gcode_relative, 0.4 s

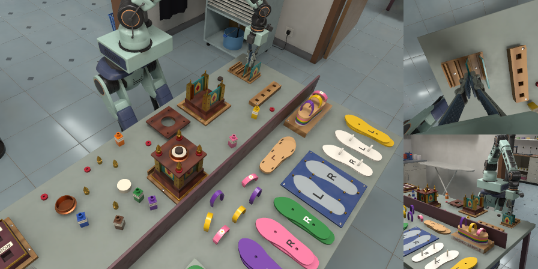R 385 425 862, 0 0 -100, 100 0 0, 3. Base. Camera 1030 -713 1746, -41 52 -75, 73 68 6

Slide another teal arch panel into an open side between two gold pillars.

G91 G1 X-0.1 Y-0.3 Z25.2 A0.0 B0.0 C-0.2 S0.0
